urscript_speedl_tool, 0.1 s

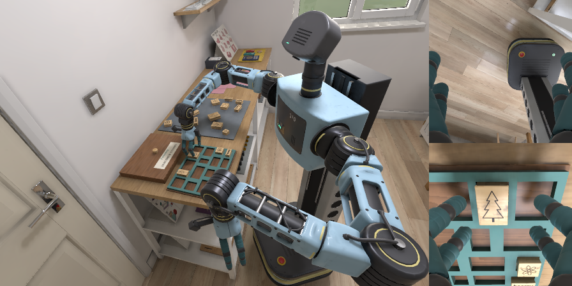R -199 715 835, 0 100 0, 33 0 94, 64, tips 18 -40 131, 19 40 131, -19 40 131, -19 -40 131. L -33 597 295, 0 100 0, -22 0 98, 112, tips 19 66 131, 19 -66 131, -19 -66 131, -19 66 131. Base. Camera 777, -8 64 77, 99 12 0

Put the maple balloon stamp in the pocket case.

speedl(in_tool([-0.006, 0.233, -0.004, 0.00, 0.00, 0.00]), a=5) # right
rq_move(107) # right
set_thumb([0.000, 0.000, 0.000]) # right
set_index([0.000, 0.000, 0.000]) # right
set_middle([0.000, 0.000, 0.000]) # right
set_ring([0.000, 0.000, 0.000]) # right
speedl(in_tool([0.000, 0.000, 0.000, 0.00, 0.00, 0.00]), a=5) # left
rq_move(0) # left
set_thumb([0.000, 0.000, 0.000]) # left
set_index([0.000, 0.000, 0.000]) # left
set_middle([0.000, 0.000, 0.000]) # left
set_ring([0.000, 0.000, 0.000]) # left
set_base([0.000, 0.000, 0.00])
